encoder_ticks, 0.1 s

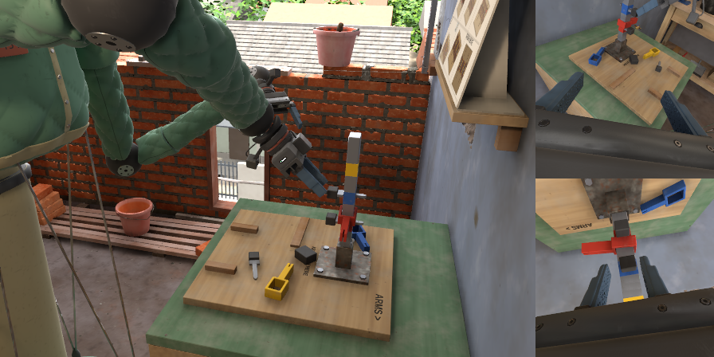R joints 98 6 -120 109 37 -67 110, 707 208 218, 68 18 -71, -27 96 -1, 42. L joints -14 18 43 126 -92 90 -53, 492 494 235, 62 -67 -41, -74 -68 -1, 110. Torso joints 838. Camera 970 -678 652, -36 83 -42, 92 40 1
3163,2113,679,3290,2475,1288,3304,42,1886,2252,2539,3487,997,3068,1450,110,838

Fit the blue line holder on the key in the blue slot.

3210,2160,653,3322,2552,1460,3127,42,1921,2259,2470,3452,938,3057,1441,100,839
